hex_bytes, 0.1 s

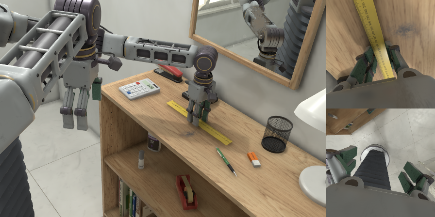R -149 473 673, 0 100 0, -10 0 -100, 112. L 176 728 1048, 1 100 -1, -77 0 -64, 33. Camera 753, 4 55 83, 100 -7 0

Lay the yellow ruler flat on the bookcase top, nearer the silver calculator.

800800800800800800002802804779800800800CA6
